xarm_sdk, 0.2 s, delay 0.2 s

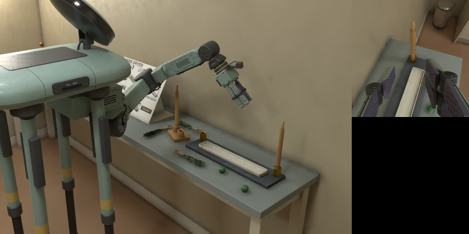R 683 -296 319, 23 -64 -73, -95 -31 -3, 46. Base. Camera -541 -1222 892, 62 68 -40, 74 -67 1
arm.set_servo_cartesian([683.1, -296.2, 318.6, -177.5, -42.7, -73.5])
arm.set_gripper_position(322)
base.move(0.0, 0.0, 0.0)

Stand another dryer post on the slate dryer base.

arm.set_servo_cartesian([683.4, -296.2, 318.5, -177.6, -42.7, -73.4])
base.move(0.5, 55.2, 0.0)
